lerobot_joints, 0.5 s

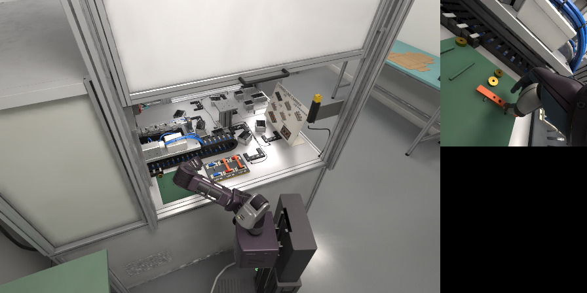R joints 118 9 116 110 -64 -32 -68, 363 -538 60, 6 2 -100, 32 -95 0, 14, tips 13 21 104, 13 58 105, 5 37 62, -8 33 55, -18 32 50. Torso joints 603. Base. Camera 200 480 1252, -2 -72 -69, -100 3 0
{"j1.pos": 117.9, "j2.pos": 9.1, "j3.pos": 116.3, "j4.pos": 110.1, "j5.pos": -63.7, "j6.pos": -32.2, "j7.pos": -68.5, "grip.pos": 18, "thumb_x.pos": 12.8, "thumb_y.pos": 20.6, "thumb_z.pos": 104.3, "index_x.pos": 12.8, "index_y.pos": 58.1, "index_z.pos": 105.0, "middle_x.pos": 5.3, "middle_y.pos": 36.7, "middle_z.pos": 62.2, "ring_x.pos": -8.1, "ring_y.pos": 33.5, "ring_z.pos": 54.9, "little_x.pos": -17.9, "little_y.pos": 32.4, "little_z.pos": 49.9, "t1.pos": 603.3, "forward.pos": 0.0, "left.pos": 0.0, "turn_left.pos": 0.0}

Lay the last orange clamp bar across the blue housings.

{"j1.pos": 117.1, "j2.pos": 9.1, "j3.pos": 116.5, "j4.pos": 110.0, "j5.pos": -62.3, "j6.pos": -33.2, "j7.pos": -69.6, "grip.pos": 17, "thumb_x.pos": 12.7, "thumb_y.pos": 20.8, "thumb_z.pos": 104.3, "index_x.pos": 12.7, "index_y.pos": 57.8, "index_z.pos": 105.0, "middle_x.pos": 5.3, "middle_y.pos": 36.3, "middle_z.pos": 61.9, "ring_x.pos": -8.1, "ring_y.pos": 33.3, "ring_z.pos": 54.8, "little_x.pos": -17.7, "little_y.pos": 32.4, "little_z.pos": 50.0, "t1.pos": 603.3, "forward.pos": 0.0, "left.pos": 0.0, "turn_left.pos": 0.0}
